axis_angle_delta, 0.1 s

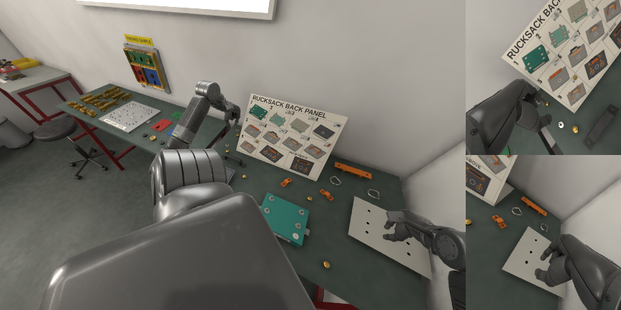R 520 22 958, 0 0 -100, 87 50 0, 10, tips 15 29 124, 15 65 125, 7 44 75, -10 40 66, -22 39 59. L 257 640 1012, 0 0 -100, -95 -31 0, 11, tips 15 -28 124, 15 -65 125, 6 -44 74, -10 -40 66, -22 -39 60. Base. Head 67 48. Camera 21 76 1474, 26 61 -74, 92 -39 0

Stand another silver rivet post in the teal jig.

right position: 0.0 0.0 0.0; rotation: -0.48 0.87 -0.15 0.1; thumb: 0.0 0.0 0.0; index: 0.0 0.0 0.1; middle: 0.0 0.0 0.0; ring: 0.0 0.0 0.0; little: 0.0 0.0 -0.1
left position: -1.2 2.6 -5.0; rotation: -0.04 0.00 1.00 1.5; thumb: 0.0 0.0 0.0; index: 0.0 -0.1 0.0; middle: 0.0 0.0 0.0; ring: 0.0 0.0 -0.1; little: 0.0 0.0 0.0
base: 0.0 0.0 0.0
